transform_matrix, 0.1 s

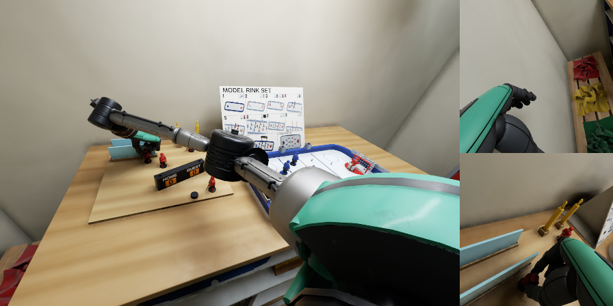R 684 -252 55, 17 2 -98, 12 -99 0, 4, tips 15 32 125, 16 59 126, 7 44 74, -10 40 66, -21 39 59. L 314 463 233, 0 0 -100, -100 0 0, 96, tips 15 12 123, 21 -106 124, 4 -106 125, -13 -107 122, -28 -104 102. Base. Head -46 29. Camera 126 -65 438, 54 -63 -56, -71 -70 10
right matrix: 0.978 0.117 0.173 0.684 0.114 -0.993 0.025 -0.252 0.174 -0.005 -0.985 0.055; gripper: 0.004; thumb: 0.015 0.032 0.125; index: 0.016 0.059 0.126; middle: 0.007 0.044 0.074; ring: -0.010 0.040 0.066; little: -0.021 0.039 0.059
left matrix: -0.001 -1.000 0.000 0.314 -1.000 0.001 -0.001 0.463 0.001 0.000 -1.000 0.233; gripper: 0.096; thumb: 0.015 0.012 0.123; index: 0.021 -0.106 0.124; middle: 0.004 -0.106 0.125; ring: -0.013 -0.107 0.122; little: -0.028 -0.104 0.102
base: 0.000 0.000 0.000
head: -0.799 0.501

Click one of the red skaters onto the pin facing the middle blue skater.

right matrix: 0.978 0.117 0.172 0.685 0.114 -0.993 0.025 -0.252 0.174 -0.005 -0.985 0.058; gripper: 0.000; thumb: 0.016 0.045 0.121; index: 0.018 0.046 0.121; middle: 0.007 0.044 0.071; ring: -0.010 0.040 0.063; little: -0.020 0.040 0.057
head: -0.796 0.500
